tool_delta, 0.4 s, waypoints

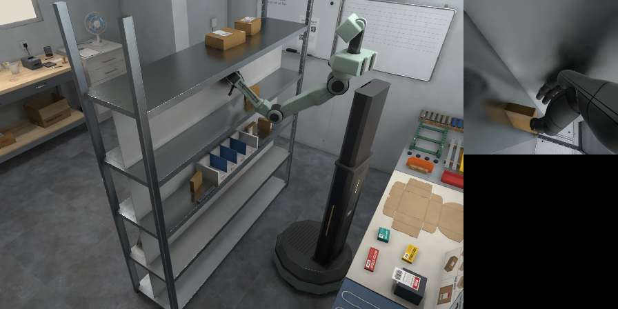R 77 949 2091, 63 62 46, -58 -2 81, 47, tips 19 23 149, 31 89 150, 8 89 150, -13 49 79. Base. Camera 1440, 0 58 81, 100 -1 0

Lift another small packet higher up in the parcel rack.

R501500499t500501500i500500500m500500500r500500500
